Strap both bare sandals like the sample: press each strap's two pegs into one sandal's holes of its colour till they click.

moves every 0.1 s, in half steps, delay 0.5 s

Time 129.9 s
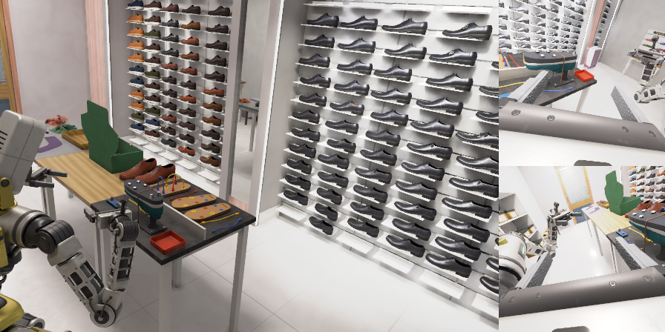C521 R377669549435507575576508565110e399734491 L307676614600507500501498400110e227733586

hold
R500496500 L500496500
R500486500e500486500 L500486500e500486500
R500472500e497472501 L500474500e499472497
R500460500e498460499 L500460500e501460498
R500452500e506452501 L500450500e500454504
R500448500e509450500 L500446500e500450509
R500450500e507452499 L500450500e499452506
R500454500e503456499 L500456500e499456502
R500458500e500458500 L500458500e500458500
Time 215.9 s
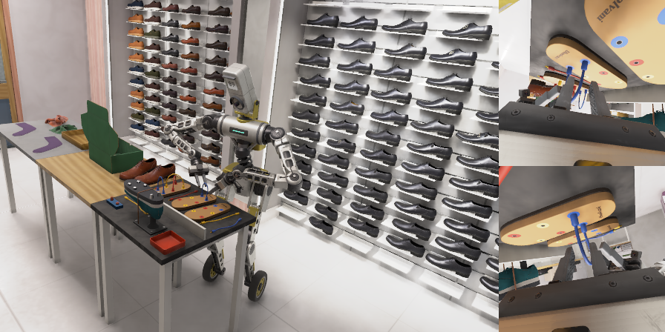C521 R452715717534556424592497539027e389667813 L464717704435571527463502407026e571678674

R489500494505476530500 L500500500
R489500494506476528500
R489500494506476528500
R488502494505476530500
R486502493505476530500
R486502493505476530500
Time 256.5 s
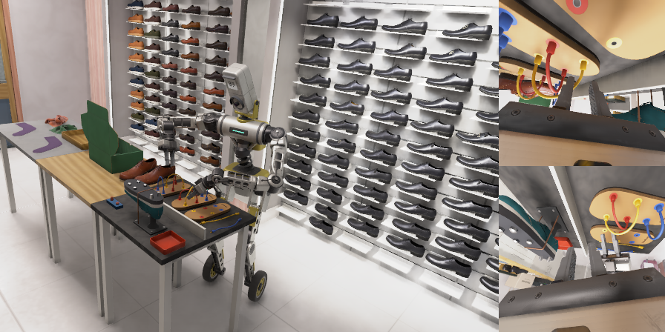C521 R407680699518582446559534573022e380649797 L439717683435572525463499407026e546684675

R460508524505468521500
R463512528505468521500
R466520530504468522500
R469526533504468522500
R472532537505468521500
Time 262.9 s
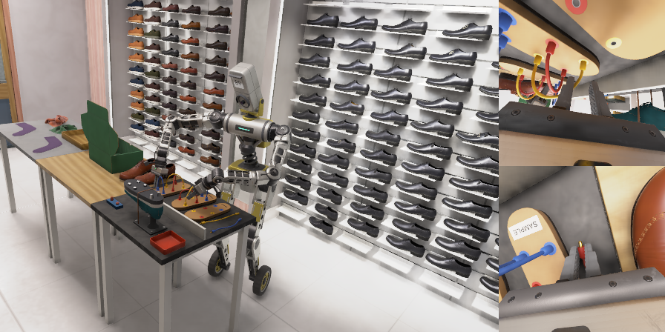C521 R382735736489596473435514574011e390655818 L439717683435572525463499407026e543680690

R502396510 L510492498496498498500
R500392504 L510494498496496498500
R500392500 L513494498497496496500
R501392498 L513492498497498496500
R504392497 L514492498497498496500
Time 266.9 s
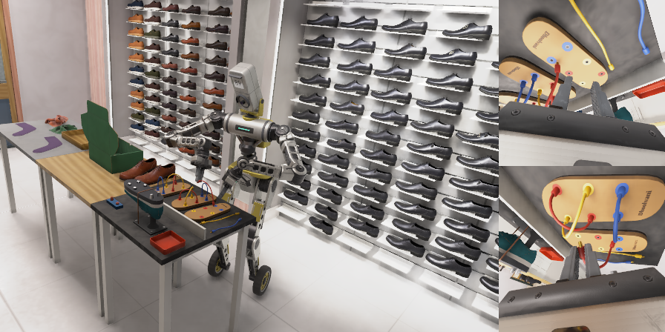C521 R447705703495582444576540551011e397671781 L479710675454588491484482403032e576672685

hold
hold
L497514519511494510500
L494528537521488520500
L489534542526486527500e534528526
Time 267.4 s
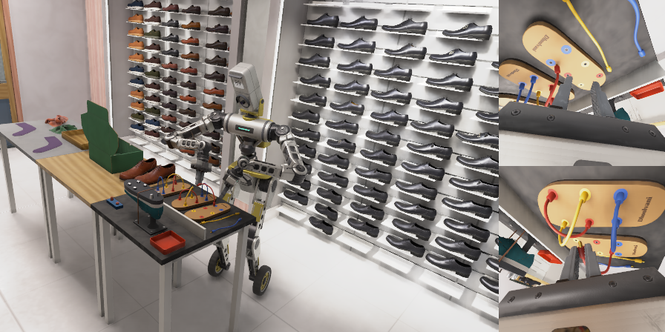C521 R447708703495582444576540552011e397673782 L480710675455589489485481403032e576671685

L486532536526486527500
L483532529526484527500
L479532523525484526500
L476532519520488522500
L472532515517492515500
L475528509509496509500
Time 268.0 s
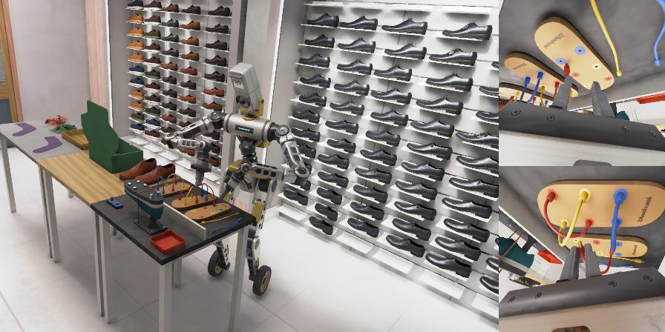C521 R447708703495582444576540552011e397672782 L478715682443582498495494400032e582677690

L479522505
L487512502
hold
hold
hold
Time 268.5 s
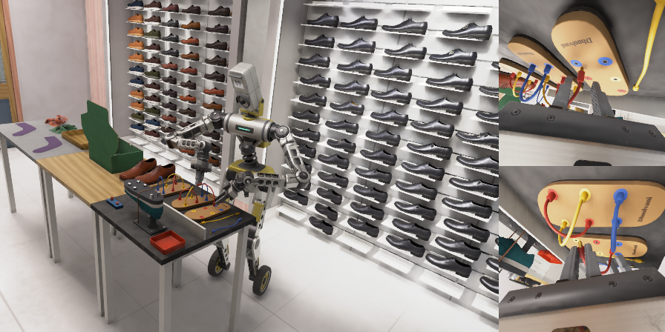C521 R447708703495583444576540552011e397673782 L472724687428569505505513401032e583685696

L500500500500500500467
hold
hold
hold
hold
hold
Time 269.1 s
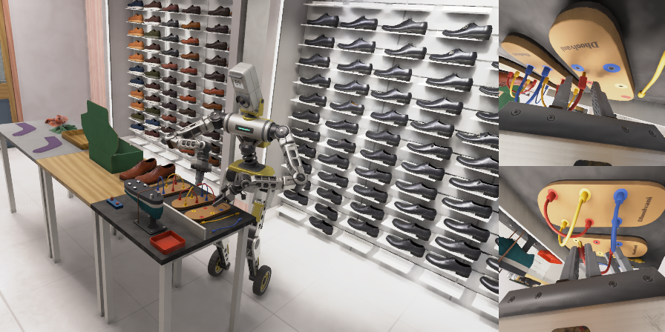C521 R447708703495583444576540552011e397673782 L470726688428569505505513401032e581686696

R504488497496502498500 L514478507
R508476493494504495500 L531452514501502498500
R516464486493506492500 L549428514505508494500
R527460478491508491500 L560420511508514489500
R536464469488510489500 L569420498507520481500
R544472462486512488500 L572428483503524477500
R549488458487512486500 L564448463498526474500
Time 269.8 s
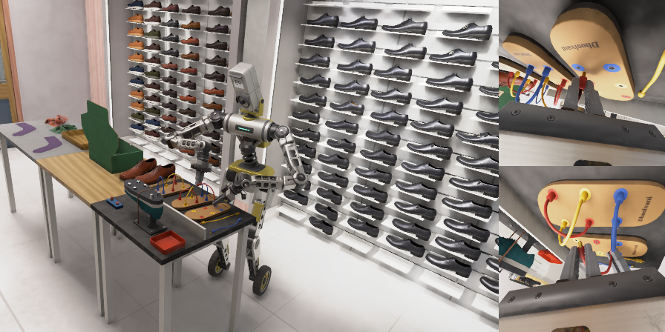C521 R447706702495582443577540550011e397672781 L472723689428569505505513401011e584684696

R552506457487512486500 L555470450491524473500
R549526458487510486500 L541492438483524476500
R545540460488510489500e537534481 L526508432476524481500
R541556465488510489500 L513526428472522488500
R536568469488510489500 L503538425470522493500
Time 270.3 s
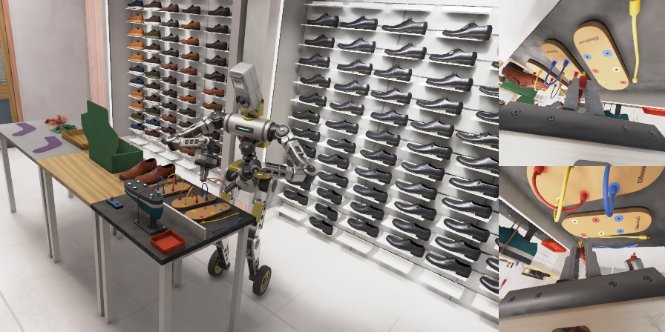C521 R456697695497576435584537539011e403676771 L489704688440578518493517402011e592669690

R531582475489508490500 L490550427469520499500
R525586482491508491500 L481554432470518505500
R518576487493506492500 L479550446476516508500
R511558492494504495521 L482538461483512507500
R506532497 L490520479491506504500
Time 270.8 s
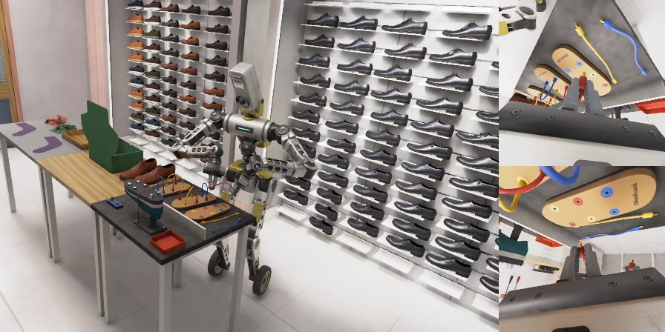C521 R468707684499569427591530527011e414686767 L497705671459590513474502404011e587666686

L497506494
hold
L500500500
R497500501
L500500500
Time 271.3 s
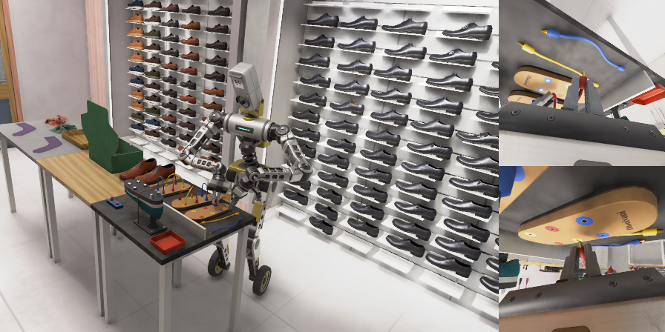C521 R474726680499563423595525520032e421695771 L493717656456590500460481410011e582669686

hold
hold
R500488513
R500474530e483492507
R500460543503502499500
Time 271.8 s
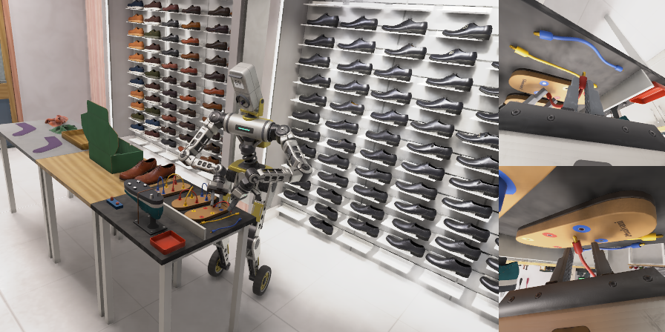C521 R474727680499563423595526520032e421695771 L493717656456590500460480411011e582670686

R498450544509502500500
R492446525519504503500
R487450504526508507500
R483460493532508508500
R480472492535508507500
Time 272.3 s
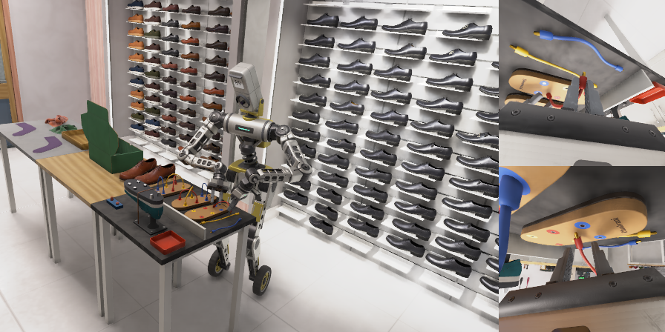C521 R474722686499564423595525519032e418694773 L492717656456590500460480410011e582670686

R478480491533508506500
R480488492532510508500
R483494493532510508500
R487496495530508507500
R492498498519504503500
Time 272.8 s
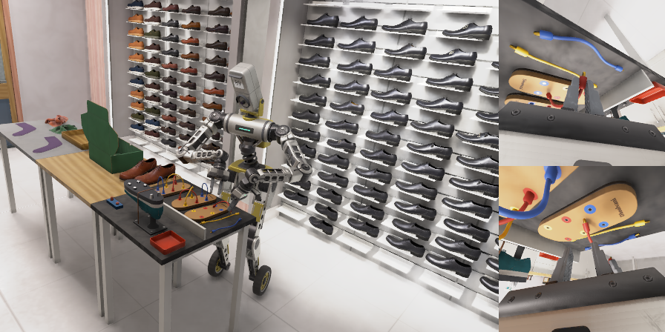C521 R470710688491580441595525520032e419687762 L493717656456590500460480410011e582670686

R498500499506502501500
hold
hold
R519520494505500503500
R535542489511500506500
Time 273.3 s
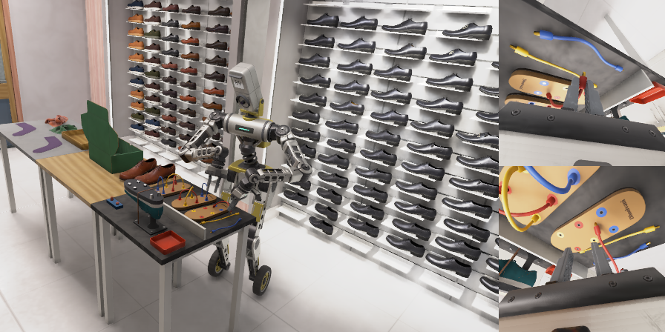C521 R466708687483592464595525520032e424682752 L493717656456590500460480410011e582670686

R535558484511500508500
R524564483511500508500
R512556486509500505500
R502544488504500502500
R497532492502500501500
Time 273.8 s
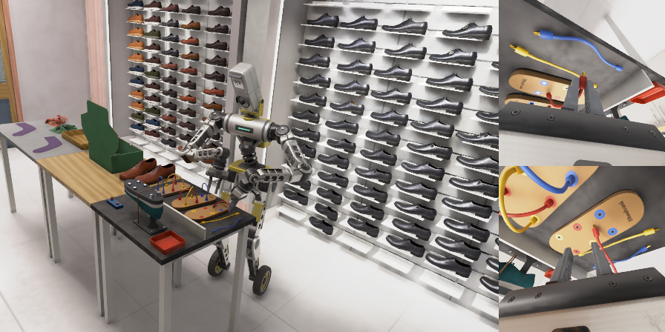C521 R469713686481593468594526520032e428682749 L492717656456590500460480410011e582670686

R497522494
R497512496
hold
hold
hold
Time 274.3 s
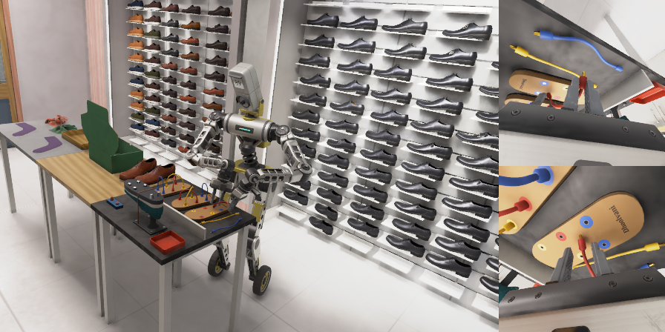C521 R472726682477594474593529522032e435684747 L492717656456590500460480410011e582670686

R500498500500500500467
hold
hold
R500500500
hold
hold
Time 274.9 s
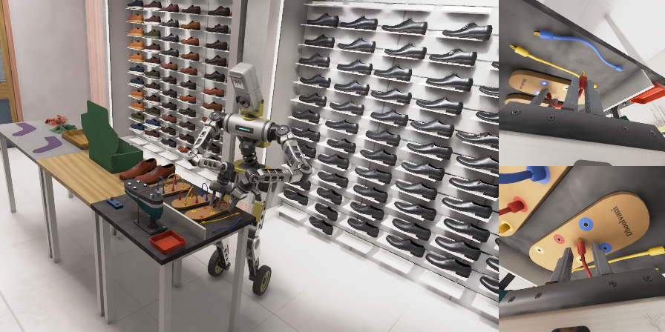C521 R472727682477594474593529522032e435685748 L492717656456590500460480410011e582670686

R496494500492514498500 L490500502504500505500
R493488501483526498500 L479500501508500506500
R491486500479530498500e493506510 L472500501510500507500
R489488499479530498500 L467500503509500509500
R487490500481530497500 L464500504509500509500
R486492502481530497500 L462502503510500507500
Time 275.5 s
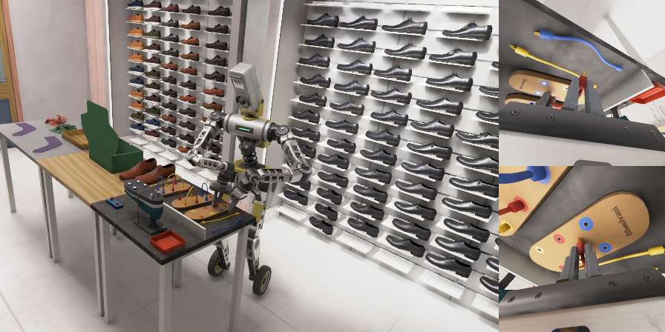C521 R472727682477593473594529518011e435685748 L492717656455589501460481410011e582670686

R484492501480530499500 L458500503510500507500
R484494501480530499500 L455502504511500508500
R483496498479530498500 L453504503511500510500
R483496498479530498500 L453504503509500509500e463504497
R482496500479530498500 L454506506510500507500
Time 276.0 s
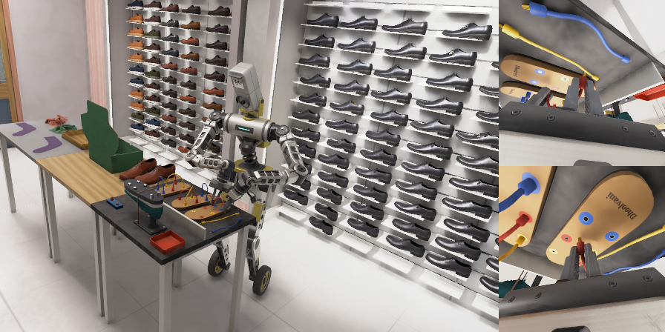C521 R469724682470588464595527486011e434688751 L483717657449585508462486409011e575672686

R484498501481530497500 L455506504510500507500
R484500501481530497500 L458508503510500507500
R487500500480530499500 L458508503509500509500
R487500500480530499500 L462510503509498509500
R487500500479530498500 L467512503510498507500
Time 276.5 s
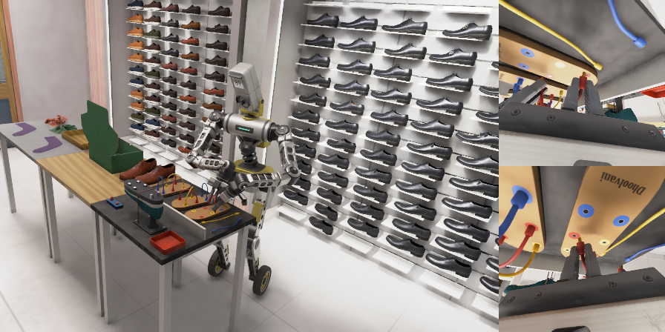C521 R464722681460581457588519456011e435691754 L471718658442580516462492408011e565674685

R489500499479530498500e512506502 L472514501510500507500
R493502501481528497500e513504500 L476514503510500507500
R496500500489518499500 L486510502
L496504500501500503500
R500500500
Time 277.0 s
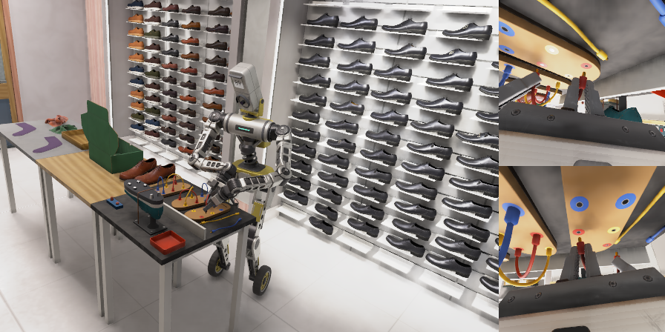C521 R460722681450574455572507431011e438694756 L460721658436574523463497407011e555677686

hold
R500502500
R500510500502500501500 L500508500501500498500
R501516498504500502500 L501516498502500496500
R503516499504500502500 L501516498
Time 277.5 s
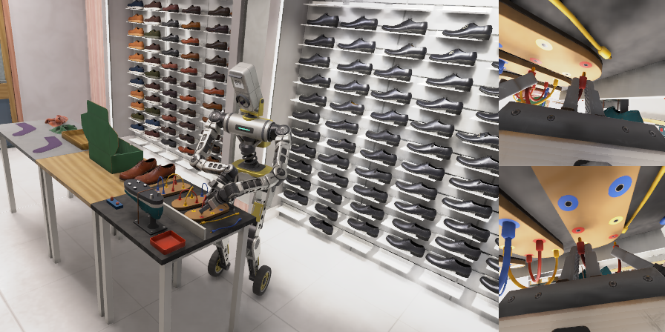C521 R459722682444571456562500421011e440695756 L457723659434570526463500407011e551678687

R502514501 L501512498
R502512501 L500512500
R500512500 L500512500
R502514501 L502512501499500497500
R502516501 L502516501
hold
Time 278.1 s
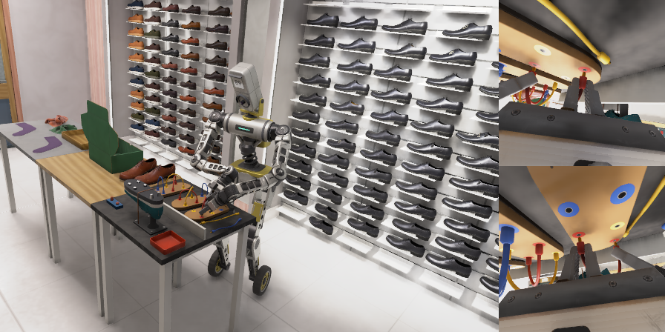C521 R459725681443571458562502421011e441695756 L457725658435571527463501407011e549678688

L503514499501500498500
R502512501
hold
R502514501 L503514499
R502520501 L503520499
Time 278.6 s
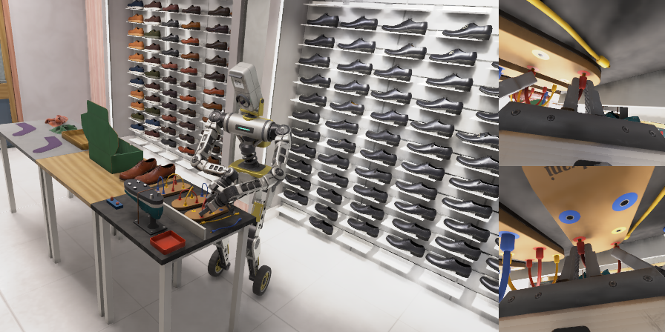C521 R459727681443570457561502421011e441696757 L457727659435571526463501407011e549679688

R504526502 L505526498
R504532502 L505534498
R504538502 L505540498
R505540503 L505542498
R505546503 L507544499
R505546503508498493500 L507546499
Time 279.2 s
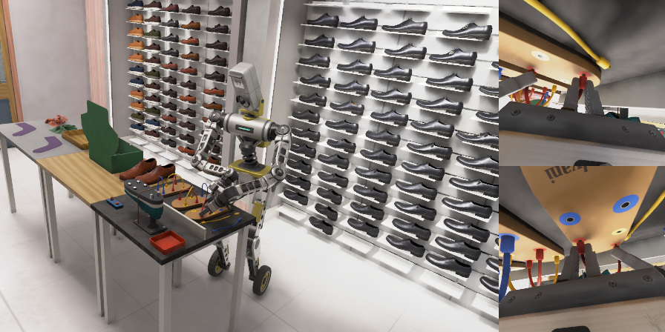C521 R459727681442569457561502421011e442696757 L457727658434570527463500407011e548679689

hold
R504540502
hold
R504536502 L505540498
R502520501 L504522500
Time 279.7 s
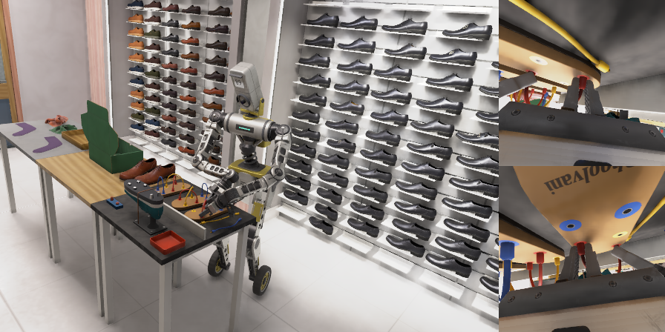C521 R459729682441568456561501421012e442697758 L457729658433569527463499407011e548680689

R499504497507498495515 L502504501500500491515
R499500497 L502500501
L500496500
hold
hold
R500498500 L500500500
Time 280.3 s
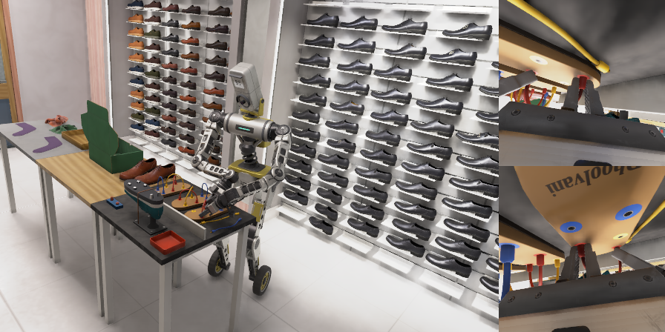C521 R459730682442569457561502421026e442697758 L457729658434570527463501407015e549680689

R500494500 L503494499
R504474497e496490487 L512476495
R508452493 L523458490
R509440491 L529450488e538480484
R508444493 L528452490
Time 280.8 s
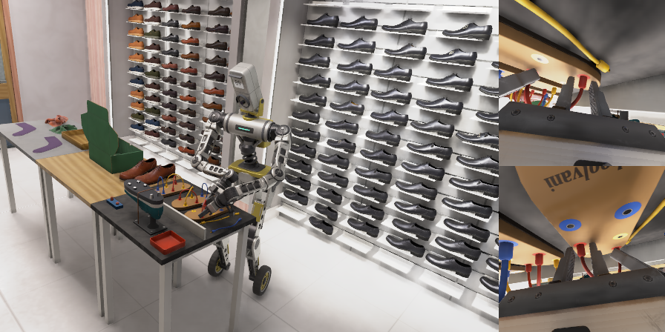C521 R459729681443570457562502421026e442697757 L457728658435572527463501407026e548679689

R505466496 L517470493
hold
hold
R500502500
hold
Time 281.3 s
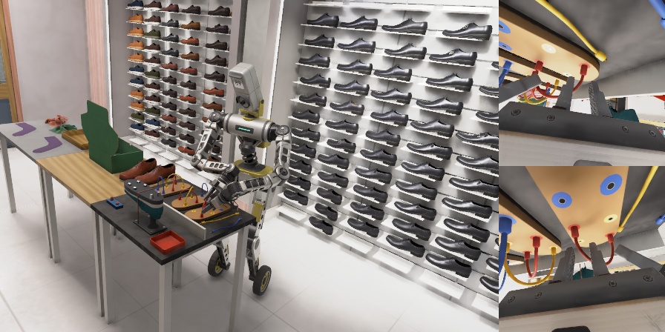C521 R461718680443571457562502421026e442693753 L463718656435572527463501407026e556676685

L500500500
R509502500500494500496
R527502500500486500500
R548502503501478498500
R569502502501474498500
R582504502500474500500e525500495
R591508502498472499500e531500492
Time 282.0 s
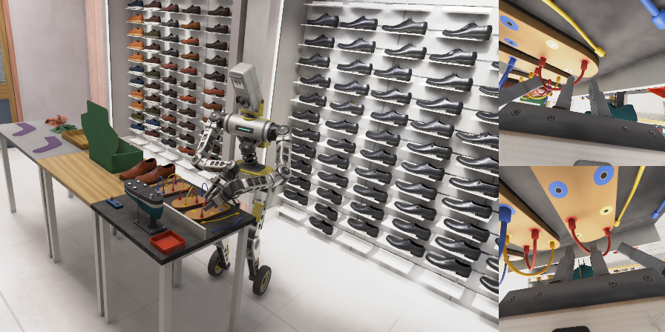C521 R462716680444570457563502422026e442693752 L463717656436572527463501407026e556675685

R593514503499472497500e532502494
R590520504499472497500
R578524502500472500500
R560528502500474500500
R538522501499482497500
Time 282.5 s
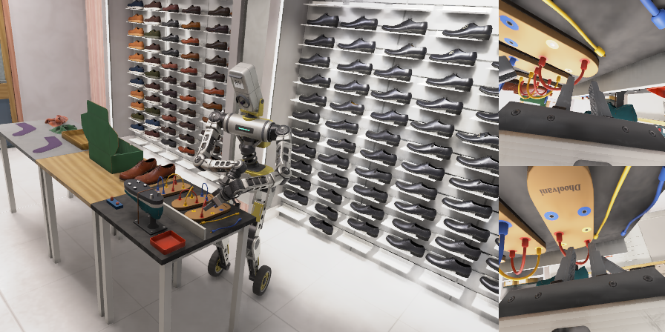C521 R480717680455571445579502438022e447693752 L464717656435572527463501407026e556675685

R517510502
R504502502500498500500
hold
hold
R495518488500500500496
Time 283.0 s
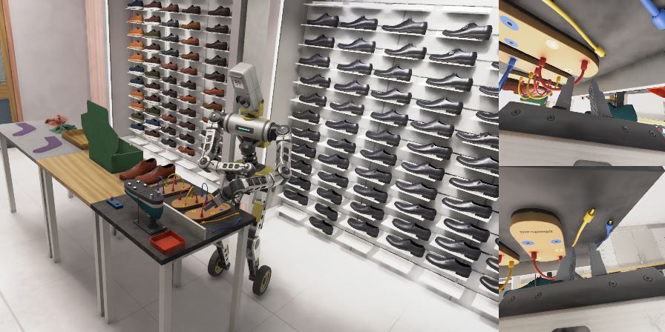C521 R498723681470571436591500458022e453695752 L464717656436572527463501407026e556675685

R490536479
R487542477
R490536481
R492528485
R495522488
R496516491
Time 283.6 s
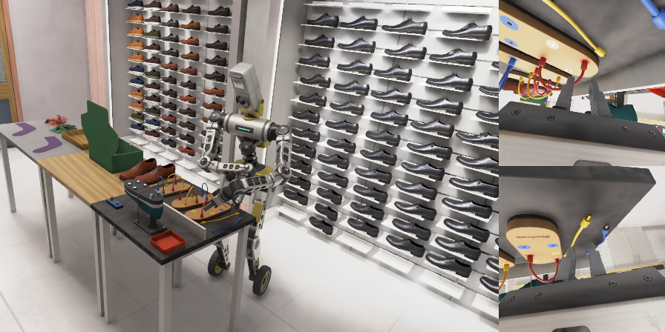C521 R498726680470571436591500458018e454695753 L464717656435572527463501407026e556675685

R497510492e496496495
R500506496
hold
hold
R500500500500500500481
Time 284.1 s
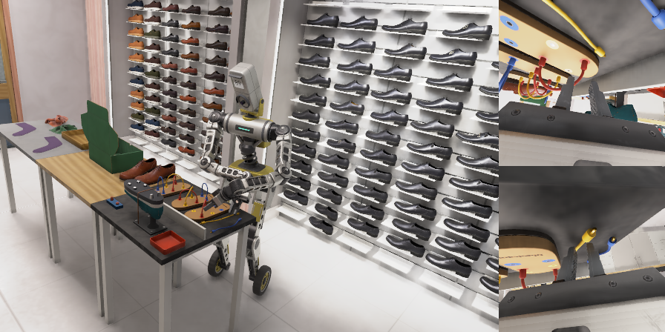C521 R496734675470571436591501458018e454696753 L464717656436572527463501407026e556675685

hold
hold
hold
hold
hold
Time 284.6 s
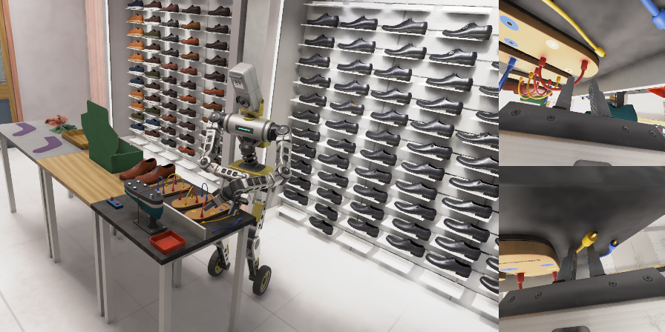C521 R496735674470571436591500458016e454695752 L464717656436572527463501407026e556675685

R505480512 L507500499497496501506
R510458523 L514500498496494500500
R513434532 L522500498494492499500
R508416531500498500500 L522500498494494499500
R494402520500488500500e470480484 L527502496494494499500
R480400508500476500500e447470481 L531500496492492498500
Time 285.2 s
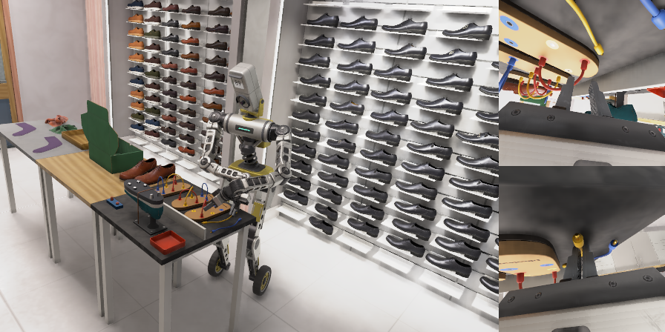C521 R496735675470571436591500458004e454695752 L464717656435572527463501407026e557676685

R469408499500466500500 L538502497492492498500
R462422499500462500500 L540500496492492498500
R458440498500462500500 L543500495492492498500
R455456499500462500500 L545500496492492498500
R454474501500462500500 L545502496492492498500
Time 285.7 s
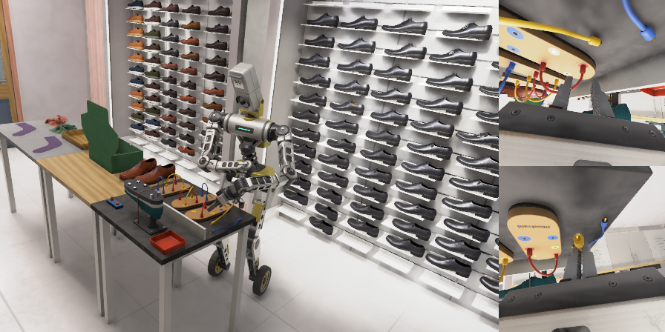C521 R497714681475571434593500464004e447692750 L470717655434573518469496405032e567676686

R457488500500462500500 L545502496494492499500
R462500500500464500500 L543502495494492499500
R467508499500468500500 L540502496492492498500
R475514500498472499500 L536500496492492498500
R479516501498476499500 L531500496492492498500
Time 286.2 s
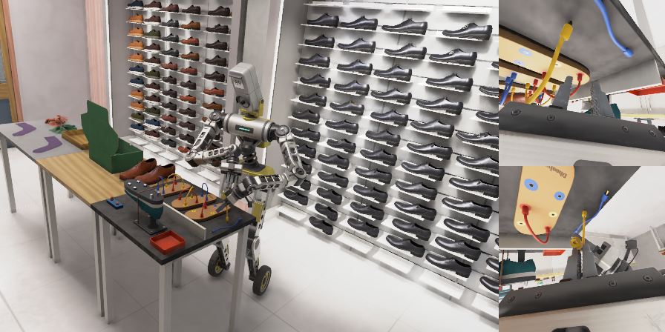C521 R486697681499571429600500498004e427686754 L481717654435576507476489404032e580675688

R486518502500480500500e470488523 L524500497494494499500
R489516499500484500500 L516502499496494500500
R494514499500488500500 L512502499496496498500
R496510500500492500500 L507502499496498498500
R497506501 L505500498498498499500
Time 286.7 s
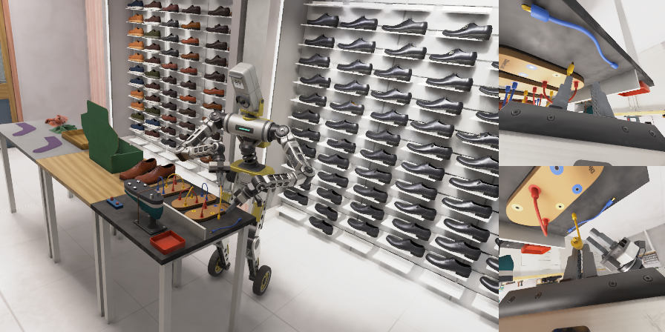C521 R478698681520570432596500528004e414683763 L492717653436577497484482403032e590674692

R497502501500498500500
hold
R500500500
hold
L496504503
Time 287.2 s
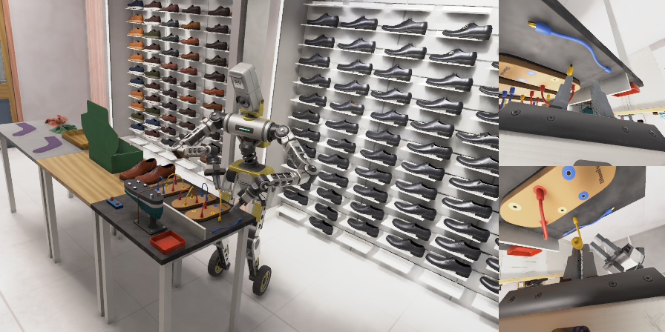C521 R475701681528570435592500539004e410682766 L495718653437577491487478403032e593673693

L481516515494502503500
L464532526487502504500
L452544527484502505500
L450546519483502507500
L458540507488502505500
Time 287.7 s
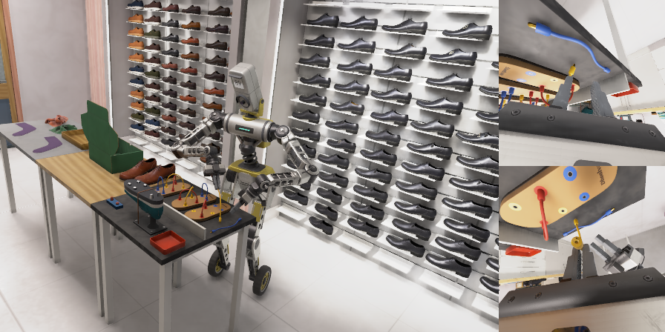C521 R475701681528570435592500540004e410682766 L495717653437577491488478403032e593673693

L470532502495500502500
L479524498
L484518496498500499500
L490508497
hold
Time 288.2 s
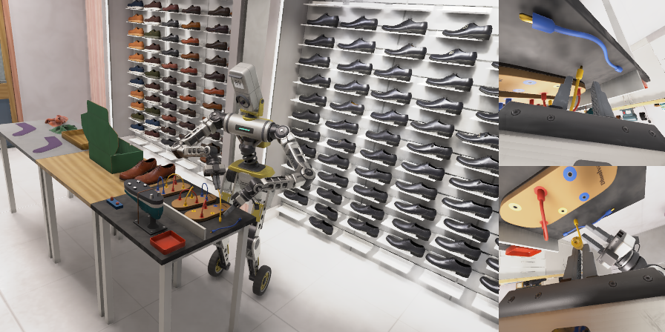C521 R475702681528570435592500540004e410682766 L485727658433572483487467407032e587681695

hold
L500500500500500500467
hold
hold
hold
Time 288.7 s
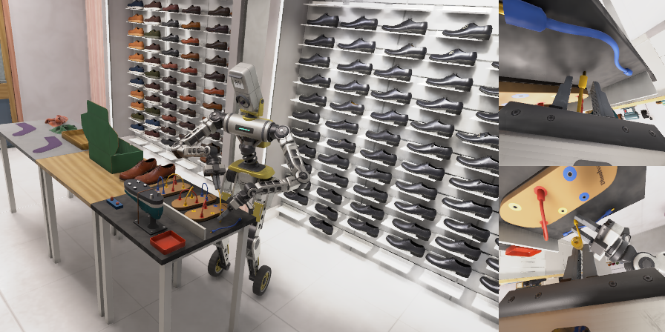C521 R475701681528570435592500540004e410682766 L480732657433572482487465407032e583683695

hold
hold
hold
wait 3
R503500499502498501500 L504472500
R505500498504496502500 L508442502
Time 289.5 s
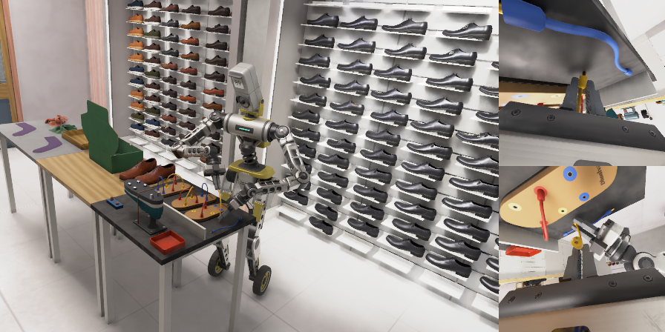C521 R475702681528570435592500540004e410682766 L480732657433572482487465407012e583683695

R509500496505492503500 L512416502501504494500e516458479
R513504493505490503500 L517404507501508489500e514448473
R521510490507488504500 L528398510501510485500
R531524489509484505500 L539408516503514481500
R538552484511482508500 L549436519505516478500
R539580482511480508500 L552470518508516475500
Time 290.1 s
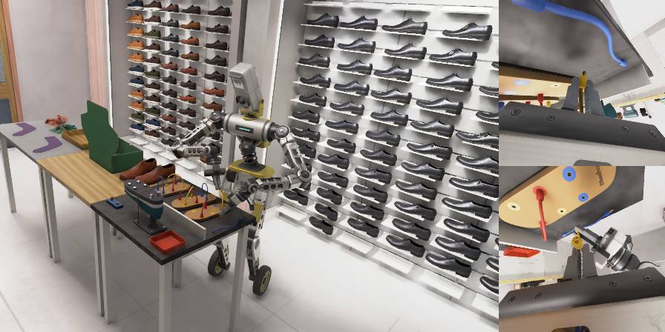C521 R476702681529572437591500542004e410680765 L482721658434573483486465407011e586679693

R532596485511484506500 L542500515509514478500
R521596490507488504500 L528520510508512484500
R512580495505492503500 L517526507506508489500
R507558499504494502528 L510520503504504493500
R502532501 L504510502502502496500
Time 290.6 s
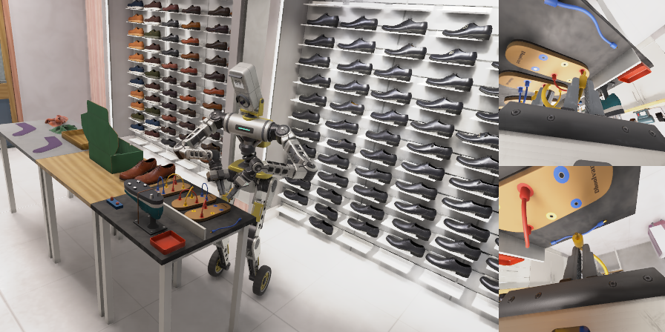C521 R484712677534579449583500556004e417681757 L493702662447584492469472409011e590666688

hold
R500500500
L500500500
hold
hold
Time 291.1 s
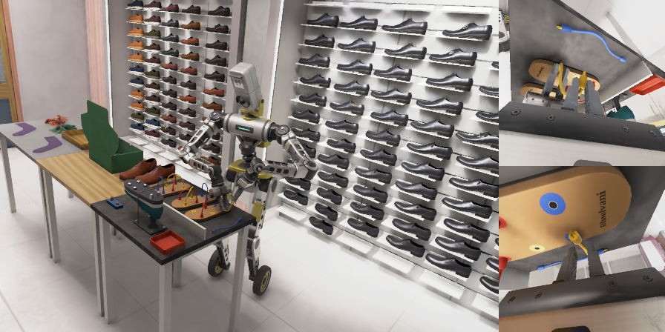C521 R488731676536582455579499562032e423685757 L497706663455589500461480410011e589666688

hold
hold
R501498498
hold
hold
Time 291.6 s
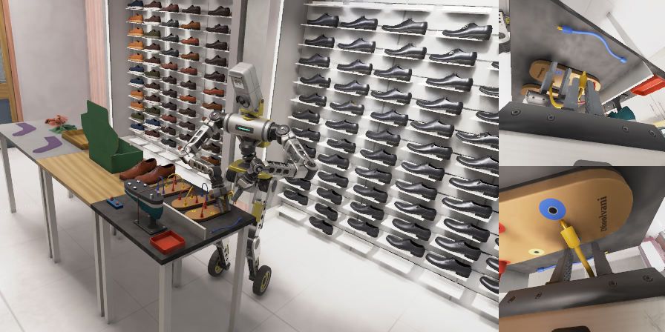C521 R488731676536582455579499561032e423686757 L497706663455589500461480410011e589666688

hold
R491482509
R483462520
R476442528503504504500
R474434532505510507500
